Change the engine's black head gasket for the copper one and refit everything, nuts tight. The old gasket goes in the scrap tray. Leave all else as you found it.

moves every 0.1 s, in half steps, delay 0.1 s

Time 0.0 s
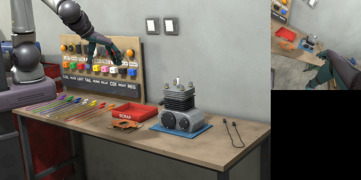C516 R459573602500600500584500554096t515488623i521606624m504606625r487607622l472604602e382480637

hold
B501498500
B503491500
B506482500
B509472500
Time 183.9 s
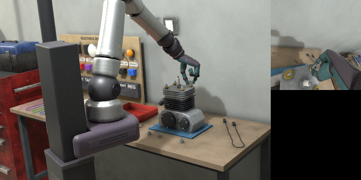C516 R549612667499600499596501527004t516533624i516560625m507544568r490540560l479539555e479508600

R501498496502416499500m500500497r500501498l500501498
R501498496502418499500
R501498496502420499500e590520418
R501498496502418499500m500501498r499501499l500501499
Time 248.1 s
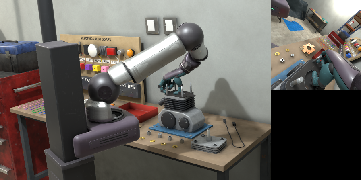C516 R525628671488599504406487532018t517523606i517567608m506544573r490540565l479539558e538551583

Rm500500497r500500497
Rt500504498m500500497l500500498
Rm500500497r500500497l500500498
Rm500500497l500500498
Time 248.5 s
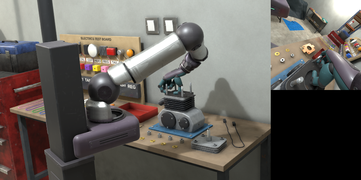C516 R525628671488599504406487532017t517524607i517568608m506544569r490540561l479539555e538550583

hold
Ri502491497m500500497r500501497l500501498
R501496496
R501492496
R501488496m500501498r499501498l500501499
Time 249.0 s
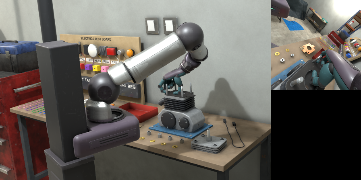C516 R525628671488599504406487532017t517524607i517568608m506544564r491541558l479541552e538550583

R499484496
R499474496
R499462496
R501454496i501492496r500502499l500500499
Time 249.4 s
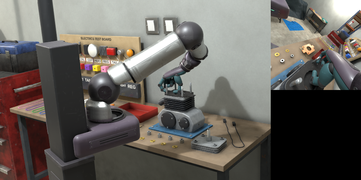C516 R525626671488599504406487532016t517525607i518567609m506545563r490542556l479541552e538550583

R501446498
R501442498
R501438498
R501440496
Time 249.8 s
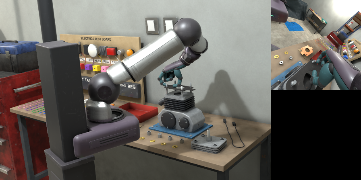C516 R525618671488599504406487532016t517525607i517567608m506545563r490543556l478541551e536546582

R501444496
R501456496
R499472498
R498486499
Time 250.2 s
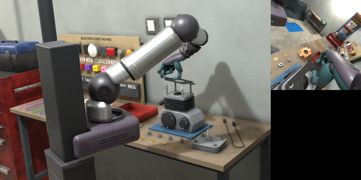C516 R525610671488599504406487532015t518525607i517565607m506545563r490543556l478541551e534543581

hold
R498496499
hold
R496496499499500498500
R486490510i501494498
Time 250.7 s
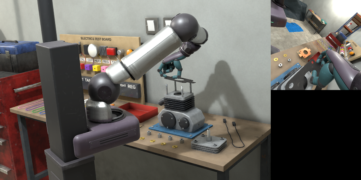C516 R525609671488599504406487532015t518525607i517565607m506545563r490543556l478541551e534542581

R471484524e497500519
R447484551
R424488574
R408494591
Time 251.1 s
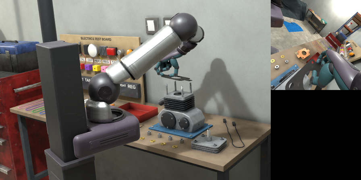C516 R521607676488599504406488532015t518525607i517565608m506545563r490543556l478541551e533542584

R400496597500502500500
R398498598
R398498598
R398498598
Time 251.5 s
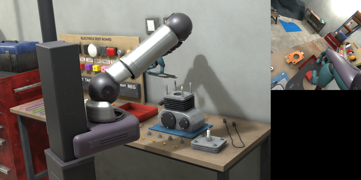C516 R505607692488599503406488532015t518525607i517565608m506545563r490543556l478541551e531542596

R398498598502502499500
R398498598
R398502598
R402520592
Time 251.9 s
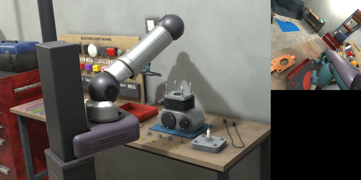C516 R489607708488599504406488533015t518525607i517565608m506545563r490543556l478541551e525544611

R411542586502502499500t499504497i501495499
R429576567
R450604546
R471626524
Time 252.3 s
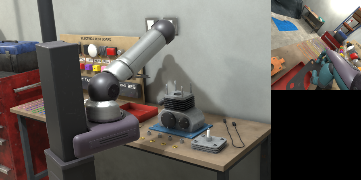C516 R476615722488599504407488533015t517526607i518566608m506545563r490543556l478541551e518550626

R488636509
R496638499
R499632496
R499612496
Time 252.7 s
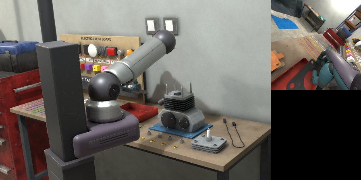C516 R474636724488599504407487534015t517526607i518566609m506545563r490543556l478541551e519561632

R499586496499500498500
R499552496
R499524496
hold
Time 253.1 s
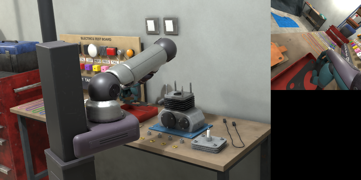C516 R473650724489599504407488534015t517526607i518566609m506545563r490543556l478541551e519569635

hold
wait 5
R501514498500502500500
R503534497500504500500
R503554497
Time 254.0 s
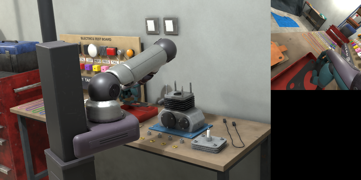C516 R473651724489599504407488534015t517526607i518566609m506545563r490543556l478541551e519570635

R501560498
R499558496500502500500
R499552496
R499542496
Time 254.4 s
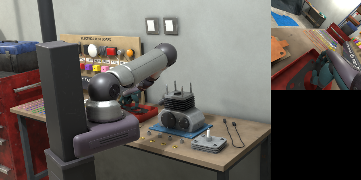C516 R474660724488599504407488535015t517526607i518566609m506545563r490543556l478541551e520575636

R499532498i501495499
R499520498t500501499i500498499
Rt500498500i500501499
Rt500496501i500503499
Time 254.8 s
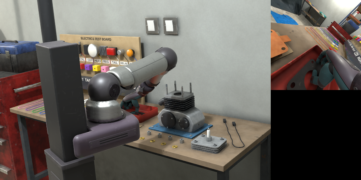C516 R474667724488599504407488536015t517526606i517567609m506545563r490543556l478541551e520580637

Rt500493502i500505500
Rt499491501i499508500m500499505r500498504l500500503
Rt499491500i499505499m500498507l500499503
Rt498492500m500499509r500498507l501498506
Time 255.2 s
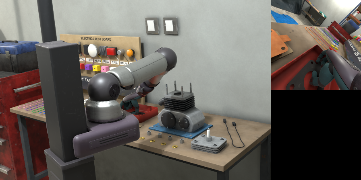C516 R474667724489599504407488536021t517522607i517572609m506544564r490543556l478541551e520579637

Rt499494500m500500506r500500504l500499504
Rm500501504r500500504l500500503
Rl500500502
Rt501497499r500500502
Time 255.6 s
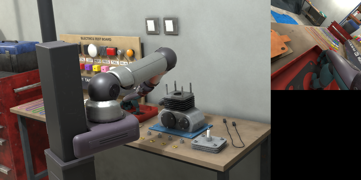C516 R474666724489599504407488536028t515516607i516574608m506544573r490541563l478540557e519579637

Rt501498499m500500501r500500502
Rl500500501
Rt501499499r500499501
R501494496
R501476496l501499501
R499454496
R499436498t501502499
